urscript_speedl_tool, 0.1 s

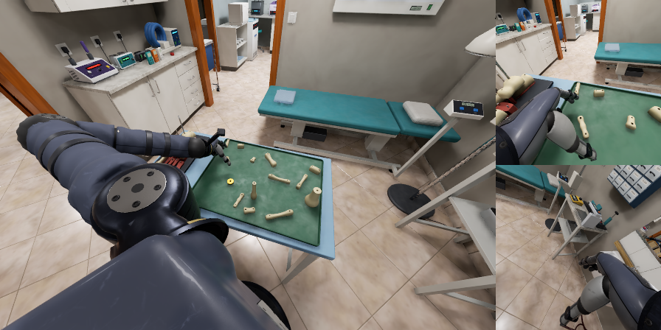R 570 306 -248, 0 100 0, 87 0 49, 96, tips 15 -12 123, 21 106 124, 4 106 125, -13 107 122, -28 104 102. L -102 533 554, 50 85 15, 29 0 -96, 96, tips 15 12 123, 24 -106 124, 6 -106 125, -10 -40 66, -22 -39 59. Base. Head 51 48. Camera 591, 0 74 67, 100 0 0

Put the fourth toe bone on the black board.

speedl(in_tool([0.000, 0.000, 0.000, 0.00, 0.00, 0.00]), a=5) # right
rq_move(0) # right
set_thumb([0.000, 0.000, 0.000]) # right
set_index([0.000, 0.000, 0.000]) # right
set_middle([0.000, 0.000, 0.000]) # right
set_ring([0.000, 0.000, 0.000]) # right
set_little([0.000, 0.000, 0.000]) # right
speedl(in_tool([0.008, 0.010, -0.009, -0.15, -0.49, 0.28]), a=5) # left
rq_move(60) # left
set_thumb([0.000, -0.038, -0.003]) # left
set_index([0.000, 0.039, -0.002]) # left
set_middle([0.000, 0.039, 0.000]) # left
set_ring([0.000, 0.000, 0.000]) # left
set_little([0.000, 0.000, 0.000]) # left
set_base([0.000, 0.000, 0.00])
set_head([0.00, 0.00])
